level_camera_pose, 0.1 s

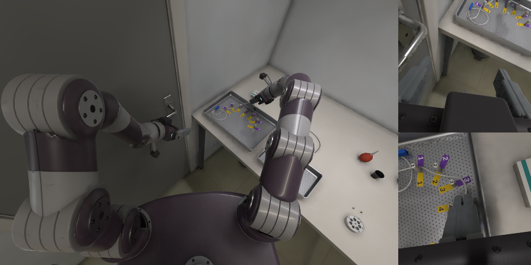R 297 667 656, -35 85 39, 74 0 67, 1. L -90 567 411, 46 64 62, 83 -7 -55, 94. Camera 755, 0 83 56, 100 0 0
R574667414465585539574500567001 L478642353546564562583493445094

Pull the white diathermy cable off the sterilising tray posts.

R570657414464584541574499568000
